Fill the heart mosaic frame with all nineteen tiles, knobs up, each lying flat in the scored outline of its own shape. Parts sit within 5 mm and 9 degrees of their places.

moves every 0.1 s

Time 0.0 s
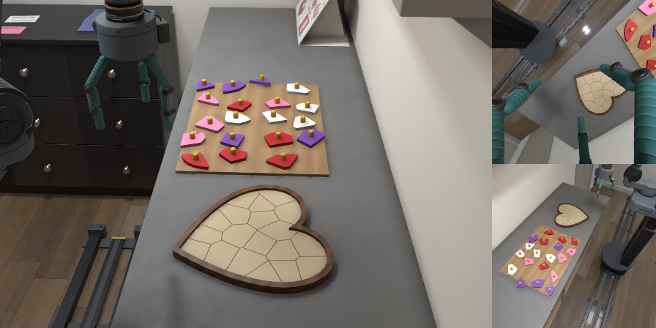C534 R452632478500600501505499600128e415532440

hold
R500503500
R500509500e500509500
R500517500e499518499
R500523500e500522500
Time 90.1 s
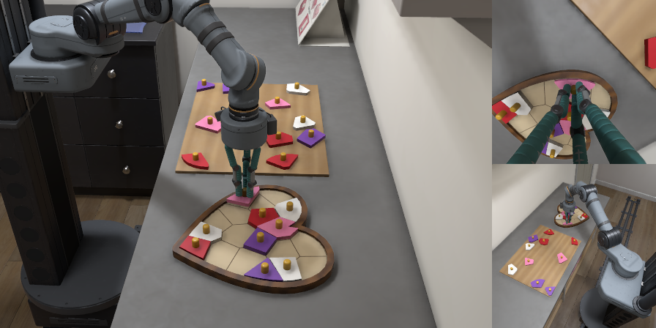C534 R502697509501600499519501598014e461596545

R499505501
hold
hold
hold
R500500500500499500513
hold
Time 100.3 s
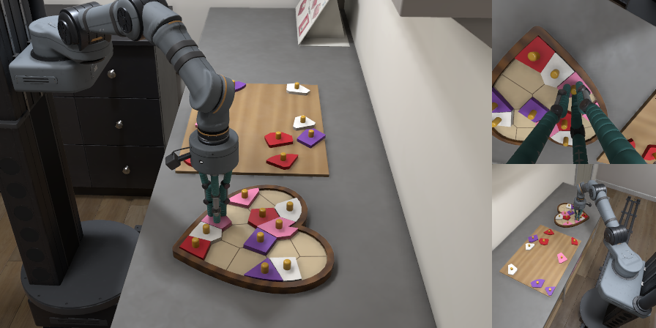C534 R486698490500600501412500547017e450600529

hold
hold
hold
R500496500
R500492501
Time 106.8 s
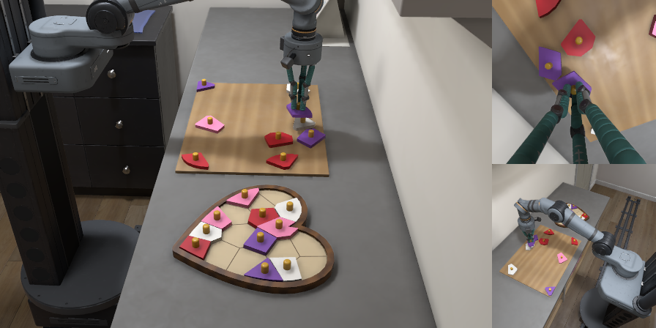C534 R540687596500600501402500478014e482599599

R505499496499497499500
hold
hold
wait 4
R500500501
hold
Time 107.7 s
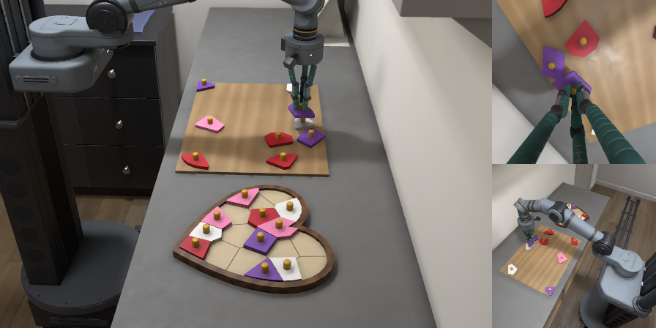C534 R540687595501600500403501477014e482600598

hold
hold
B500499500
B501495500
B501488500
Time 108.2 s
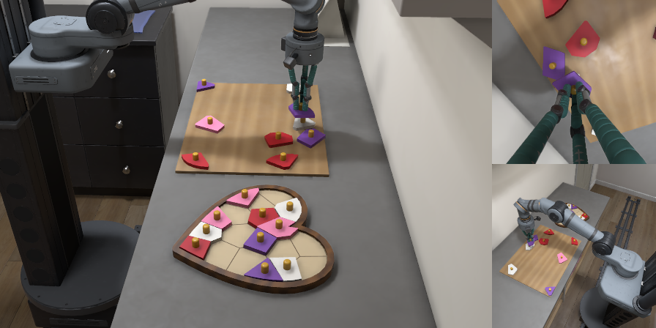C534 R541687594501600500403501477014e483600598

B500480500
B500471500
B500463500
B501455500
B501449499
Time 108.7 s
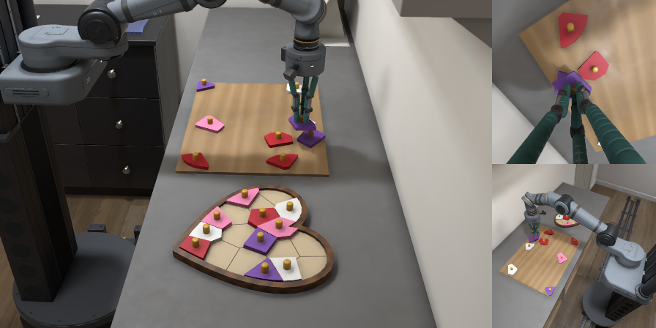C534 R540687575501600500403501477014e482600581

B501444499
B501439500
B501436500
B502433499
B501431499
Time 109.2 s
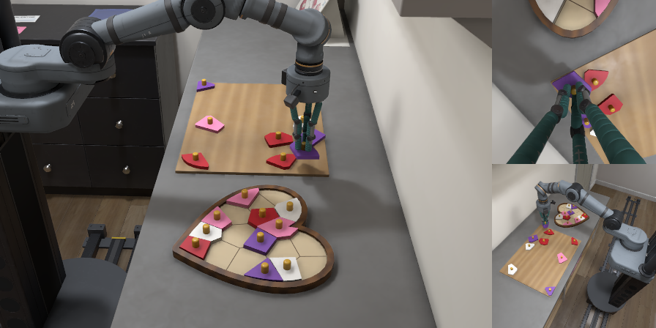C534 R538687540501600500403501477014e480600547

B501430500
B502431500
B501432499
B501435499
B502439500
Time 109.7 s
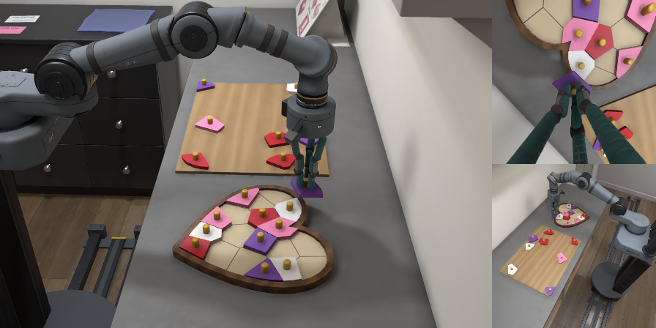C534 R536687505500600500403501478014e479600508

B501443500
B500448500
B501454500
B501461500
B501469499
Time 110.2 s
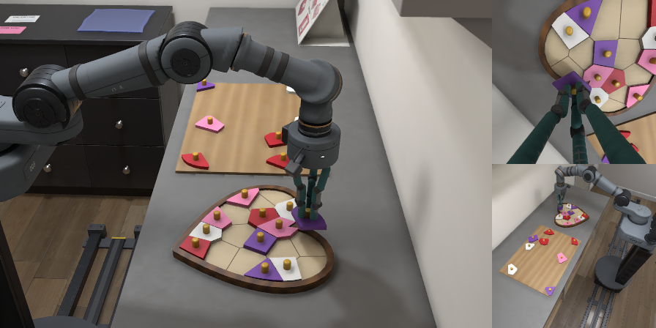C534 R535687476500600500403501478014e477600481

B501478499
B500486500
hold
hold
hold
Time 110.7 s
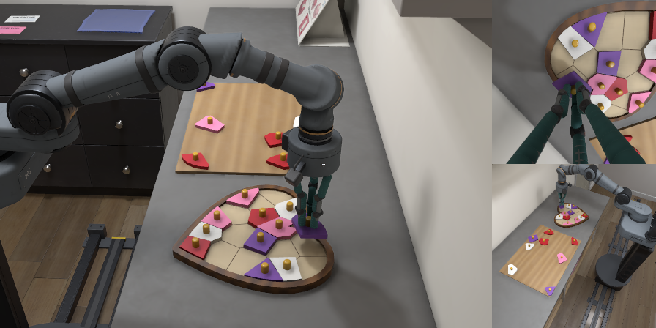C534 R535687471501600500403501478014e477600474

hold
hold
R500505498500499500500
R500512497
R500518497
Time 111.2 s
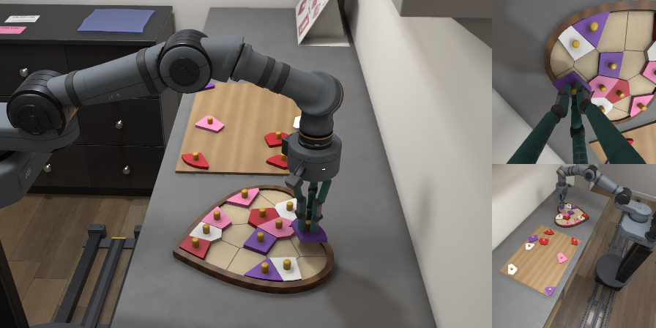C534 R535690471500600500403500477014e478602474

R500521497500499500500
R500519499
R500514500
R500508501
R500505502
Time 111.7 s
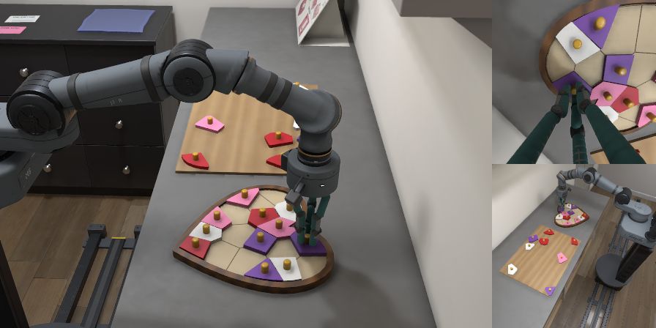C534 R535698470500600500403500476014e479606474

hold
hold
hold
R501500500500500500513
hold
hold
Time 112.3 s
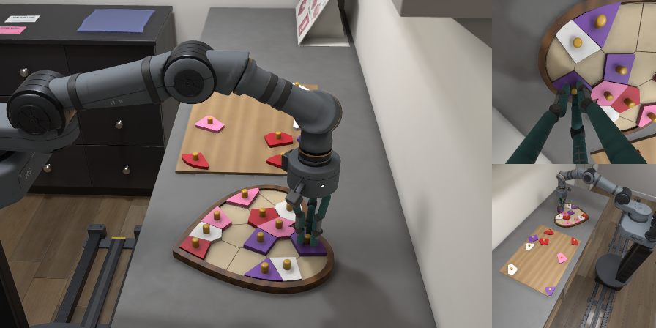C534 R535698470500600500403500476018e479607474

hold
hold
R500496500
R500492500
R499487503
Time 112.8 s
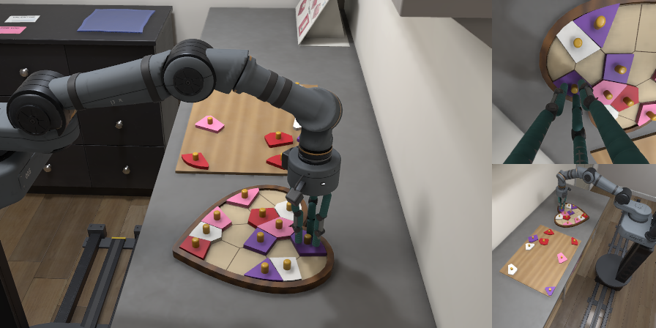C534 R535697470500600500403500476027e479605474

R498484509
R497485523
R497488537
R495491552500500500500
R494494562500500499500
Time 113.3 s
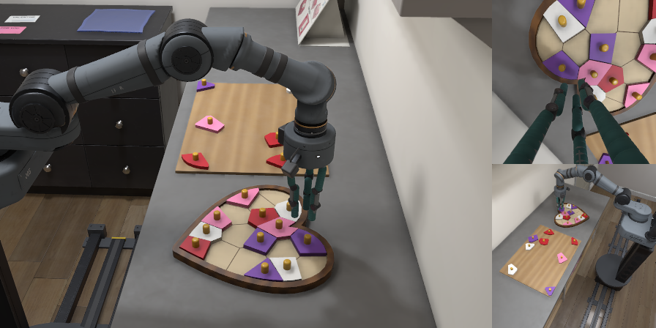C534 R534689486501600500403501476027e477599483

R493497566
R493500567501500499500
R493502567
R493502567501500499500
R493503567
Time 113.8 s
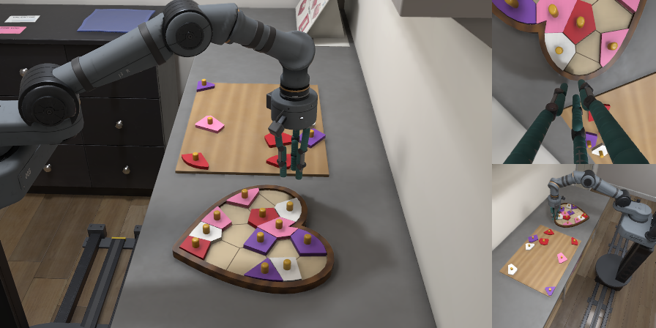C534 R529689523502600501403503476027e474598506

R494504564
R495506554501500499500
R496507542
R498505526
R500503513
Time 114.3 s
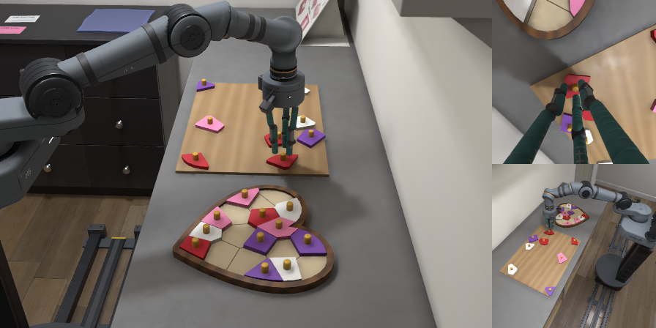C534 R526692548503600502403504476027e471607523

R501501505
hold
R500500500
hold
R500501500
R500505500500500499500
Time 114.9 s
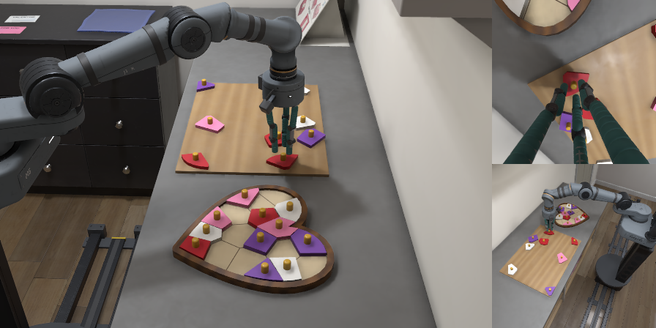C534 R526692550503600502403504476027e471607524

R501510500
R501513501
R502514501500500500481
R501510500
R500505500
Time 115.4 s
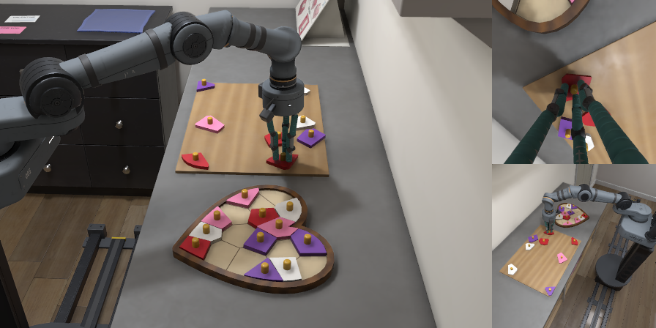C534 R526699551504600502403504476021e472611524

R500501500
hold
hold
hold
hold
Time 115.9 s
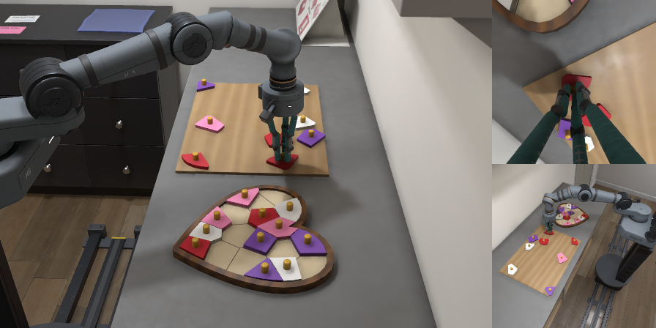C534 R526699551504600502403505476014e472611524

R500495500
R500489500
R500483497500502500500
R500480491500506500500
R502480480500515501500
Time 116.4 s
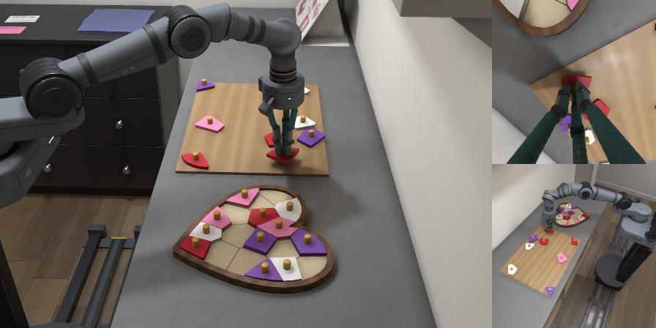C534 R526694550505600502402505478014e471606523

R503483468500524501500
R504489455501533501500
R504493447501540502500
R504496443501543502500
R505499442500544501500
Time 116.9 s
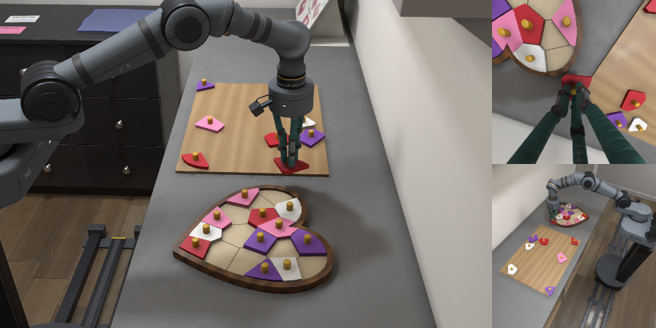C534 R529687525503600501410502543014e473596508

R505500441499545501500
R505500441500545501500
R505500440500545501500
R505500441500545501500
R505500441499545500500
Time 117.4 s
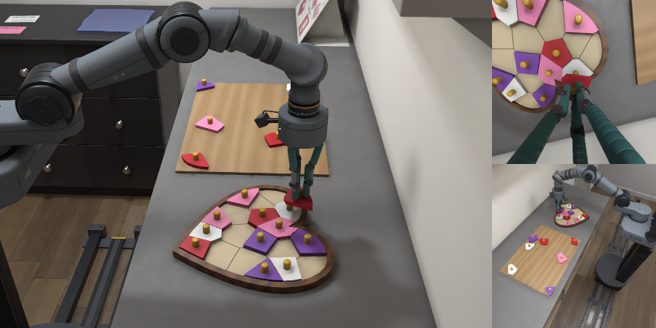C534 R532687492501600500474500596014e475595490

R505500442499545500500
R505501443499544500500
R505504444499542500500
R505506452499536500500
R504508463499528499500
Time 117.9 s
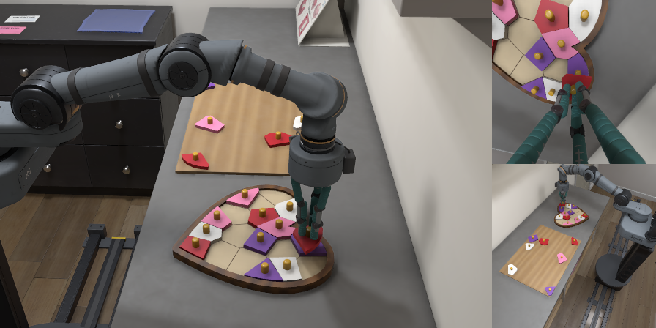C534 R535688464500600499545501589014e478604472

R503511477499518499500
R502511489499509500500
R501509496499503500500
R501506499
R500503501
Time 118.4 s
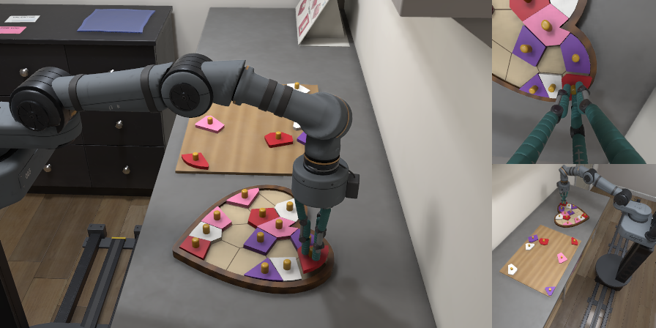C534 R536693455500600498565502576014e479610468

R500501501500500500500
hold
hold
R500503499
R499507499500499500500
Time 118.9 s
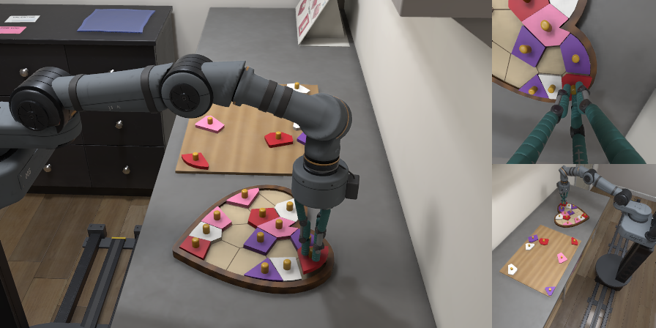C534 R536693455500600498565502576014e479611468

R499510500
R500510500
R500507500
R500505500
R500502500
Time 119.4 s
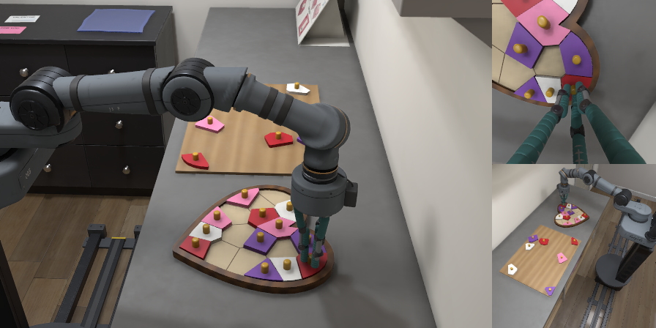C534 R536698455500600498565502576014e480612468

hold
hold
R500501500500500500513
hold
hold
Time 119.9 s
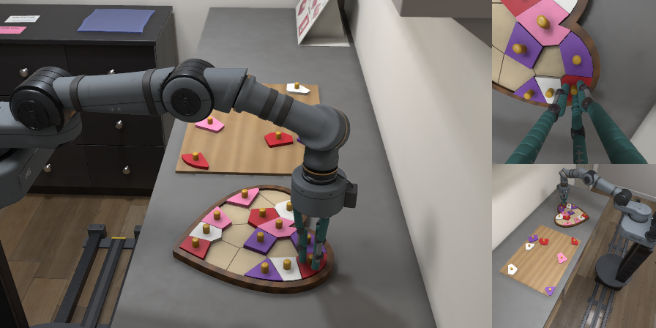C534 R536698455500600498565502576021e480613468

hold
hold
hold
R500498500
R500494500
R500489502500499501500
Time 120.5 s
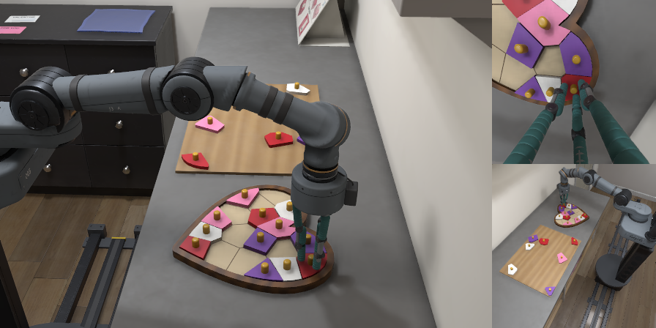C534 R536697455500600498565502576027e479612468

R500485505500497501500
R500485515500492500500
R500486529500485500500
R501489543501478500500
R501493555501472501500
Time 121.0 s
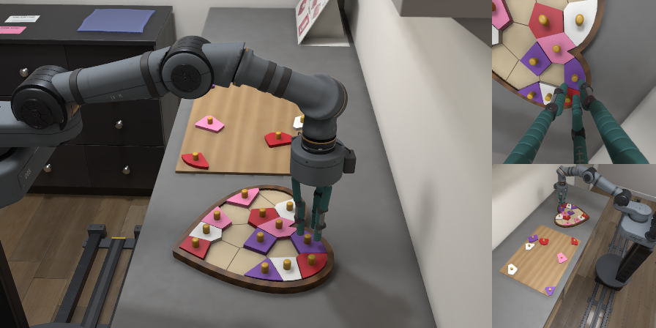C534 R536689470500600498542501591027e479605475

R501496561501469500500
R501499563501468500500
R500500556501471500500
R501500547501476500500
R501500533501483500500
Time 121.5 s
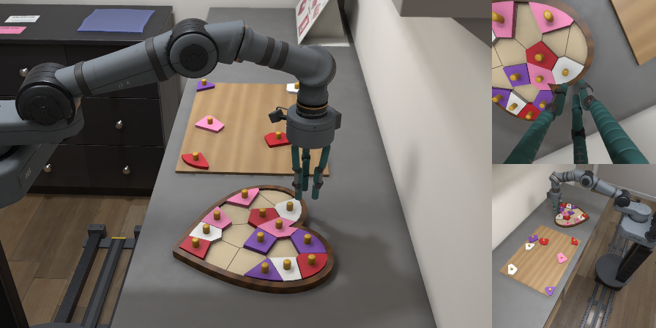C534 R536689500500600499490501599027e478603493

R500501520501490500500
R500500509501495500500
hold
hold
hold
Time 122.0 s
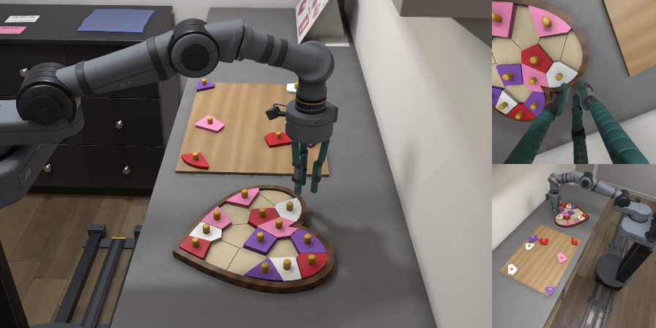C534 R536689504500600500483500599027e478605496

B500502500
B500507500
B500514500
B499522500
B499529500
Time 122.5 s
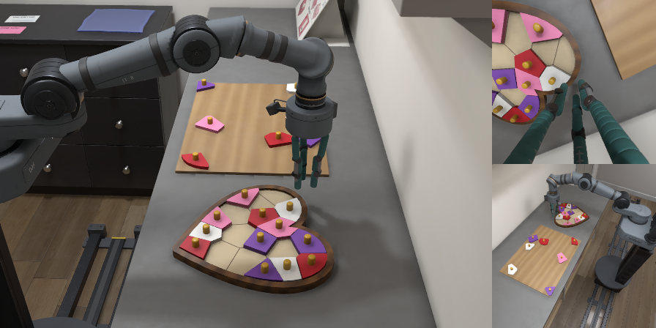C534 R536689511500600501483499599027e478604501

B500535500
B499541499
B498547499
B499553500
B499558500
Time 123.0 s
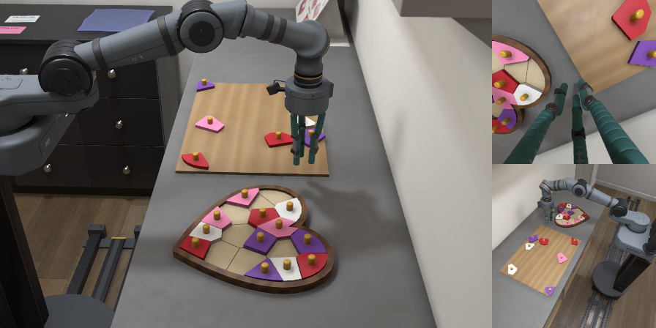C534 R537689536501600501483500599027e479604525

B498561499
B499564499
B499567500
B498570500
B498571499
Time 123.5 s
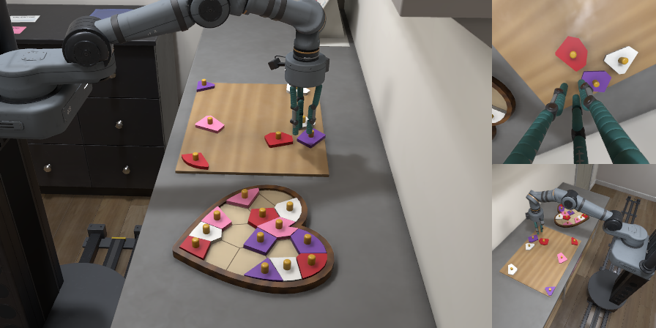C534 R539689572500600500484500599027e481605561

B498571499
B498571499
B498570500
B498568500
B498565500
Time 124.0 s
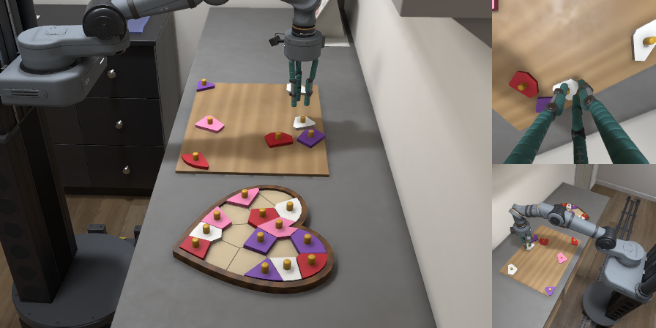C534 R540689610500600500484500599027e483605599

B499562499
B499558499
B498554499
B498549500
B499543500
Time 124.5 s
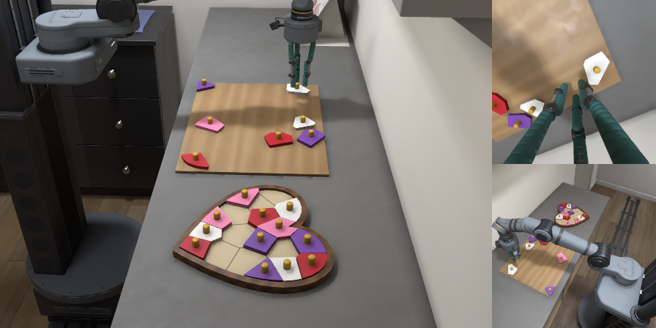C534 R542689640500600500484500599027e484605630

B499536500
B499530500
B500523500
B499516500
B499508500
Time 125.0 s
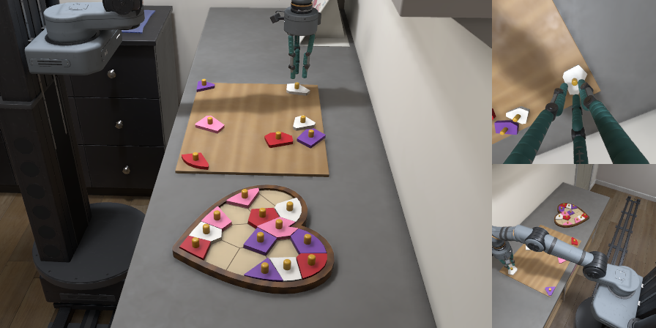C534 R542689653500600500484500599027e485605645

hold
hold
hold
hold
hold
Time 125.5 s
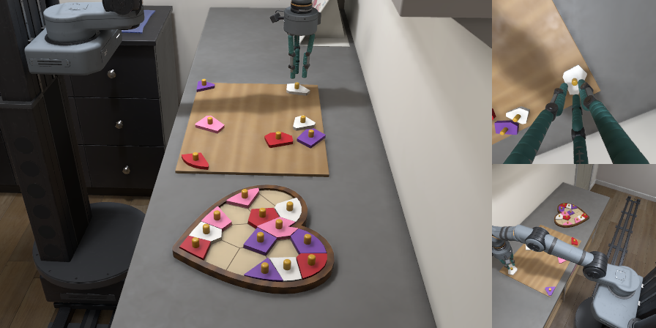C534 R542689653500600500484500599027e485605646

hold
hold
R500505501
R500510502
R500515502500499500500
R499518501
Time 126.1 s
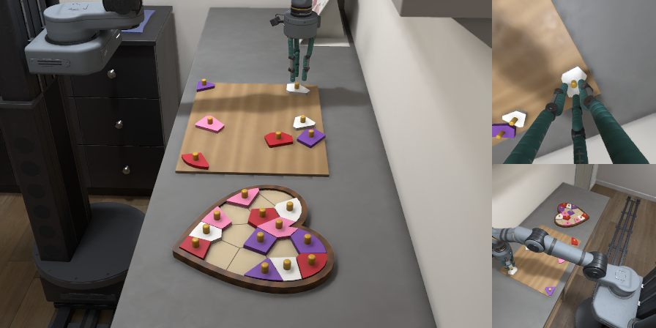C534 R542693654500600500484500599027e485606646

R500517500
R500513500500500500481
R500508500
R500505500
hold
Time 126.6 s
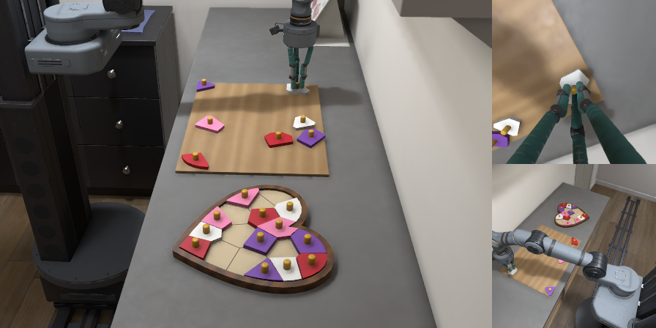C534 R542699654500600500483500599015e486609646

hold
R500496500
R500490499
R499483497500503500500
R497479492500507500500
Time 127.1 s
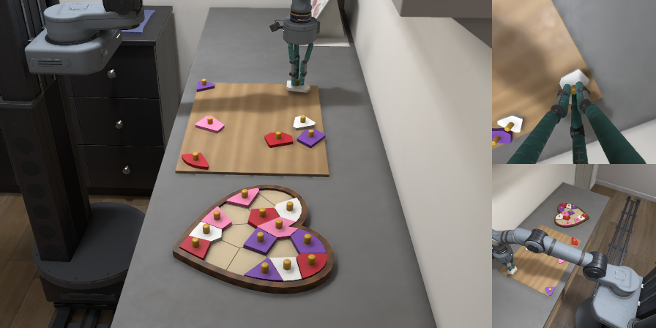C534 R542695653500600500485500599014e485607646

R492480482500515500500
R488483472500523500500
R484488462500533500500
R480493454500540501500
R478497450500543501500
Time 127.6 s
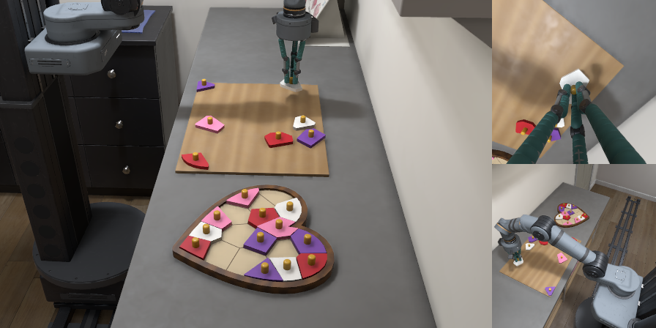C534 R535687636501600500535499594014e480592636

R477499449500545501500
R477499449500546501500
R478500449500545500500
R478500449499545500500
R478500449499545501500
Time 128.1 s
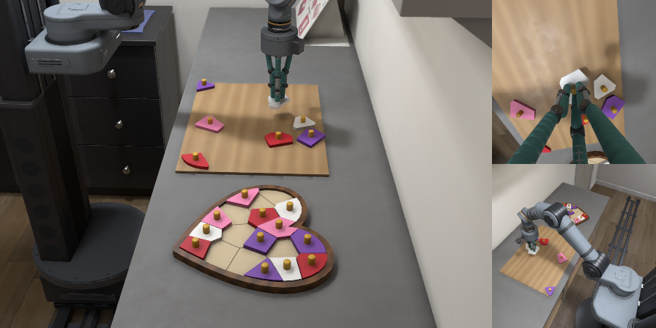C534 R523687608501600501594499534014e473584620

R478500448499545501500
R478500448500545501500
R478500449500545500500
R478500449499546500500
R478500449499546501500
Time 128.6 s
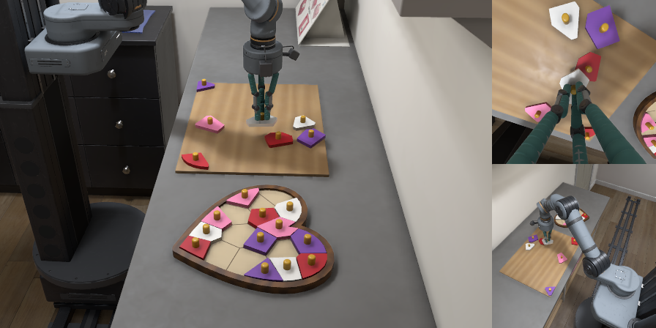C534 R512687579501600501587500451014e467583604

R479500449500545501500
R479500449499544500500
R479500451499542500500
R483499459499536500500
R487500468500528500500
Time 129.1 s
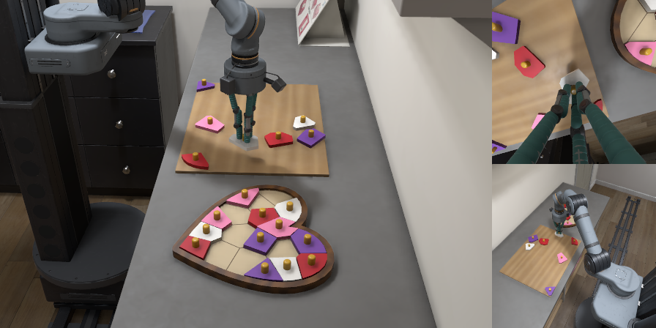C534 R501687552500600500525500403014e462588588

R492500480499518500500
R495500489499509500500
hold
R500500500500501500500
hold
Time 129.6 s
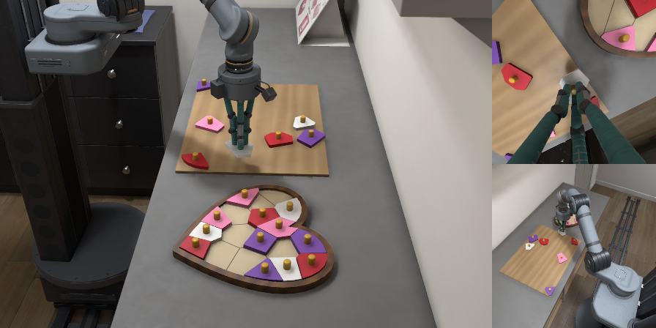C534 R498687546501600500507500400014e460589585

R500500500
B500499500
B500492500
B501480500
B502465500
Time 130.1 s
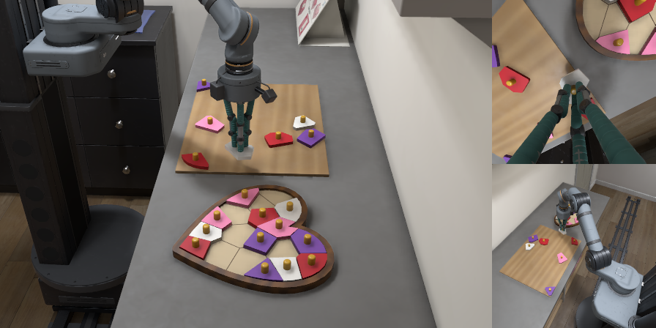C534 R498686541501600499507499400014e460589581

B501453500
B501445501
B502441501
B502441500
B502445500
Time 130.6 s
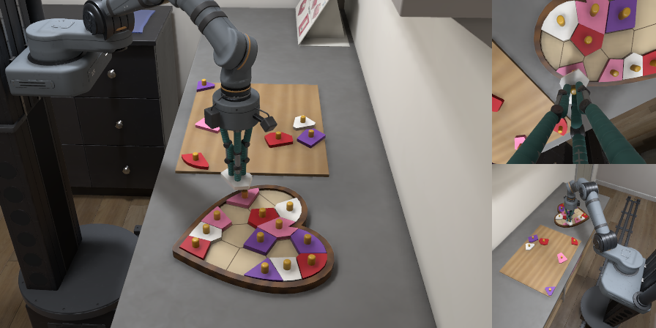C534 R497687510501600500507500400014e459589552

B501453500
B500464501
B501477500
B501491500
hold
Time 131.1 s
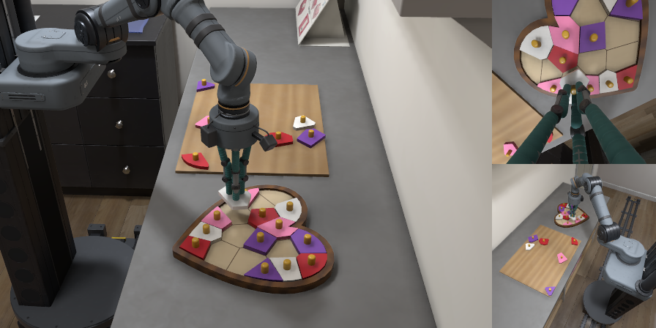C534 R497687496501600501507500400014e458589534

R500499502
hold
hold
hold
hold
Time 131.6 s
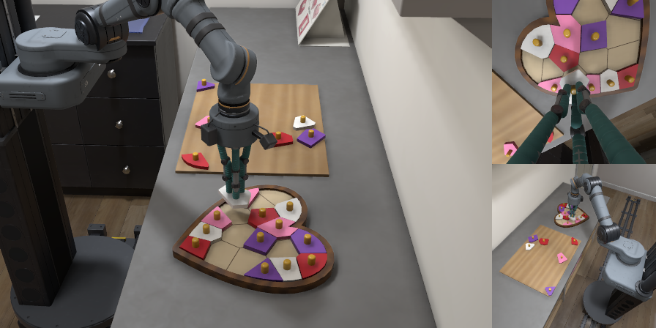C534 R497687497501600500507500400014e458589535

hold
R500505500
R500511499
R500517499
R500520499
